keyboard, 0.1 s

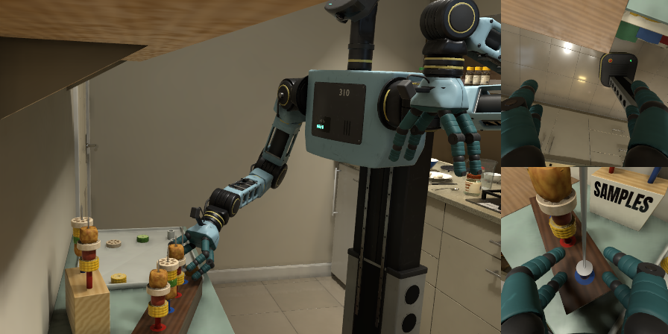R -145 465 1140, -41 58 -71, -87 0 50, 46, tips 19 -31 131, 19 31 131, -19 32 131, -19 -32 131. L 304 122 798, 0 100 0, -50 0 86, 112, tips 19 66 131, 19 -66 131, -19 -66 131, -19 66 131. Base. Camera 548, 1 18 98, 100 -4 0

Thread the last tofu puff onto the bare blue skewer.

R> d3 r1 w15 i1 e3 l1
